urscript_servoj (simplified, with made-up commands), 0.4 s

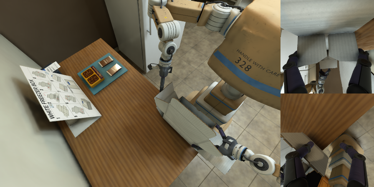R joints 102 66 -95 132 -73 -4 -61, 359 -303 919, 28 20 -94, -75 -57 -35, 73, tips 0 -46 146, 0 43 147. L joints 72 36 -88 100 -37 8 -33, 391 25 871, 2 -79 -62, 100 -1 5, 126, tips 0 86 139, 0 -81 142. Torso joints 467. Base. Camera 667 -76 1574, -25 -38 -89, -73 67 -8
right: servoj([1.7765, 1.1558, -1.6525, 2.3119, -1.2766, -0.0771, -1.0644])
right: rq_move(107)
right: set_thumb([0.000, -0.046, 0.146])
right: set_index([0.000, 0.043, 0.147])
left: servoj([1.2567, 0.6292, -1.5368, 1.7466, -0.6470, 0.1394, -0.5782])
left: rq_move(0)
left: set_thumb([0.000, 0.086, 0.139])
left: set_index([0.000, -0.081, 0.142])
set_torso([0.467])
set_base([0.000, 0.000, 0.0000])

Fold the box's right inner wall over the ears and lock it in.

right: servoj([1.7341, 1.2151, -1.6513, 2.3672, -1.0392, -0.1466, -1.3185])
right: rq_move(87)
right: set_thumb([0.000, -0.052, 0.145])
right: set_index([0.000, 0.048, 0.147])
left: servoj([1.2555, 0.6296, -1.5364, 1.7491, -0.6450, 0.1361, -0.5783])
left: set_thumb([0.000, 0.054, 0.151])
left: set_index([0.000, -0.024, 0.150])
set_base([0.000, 0.000, -0.0001])
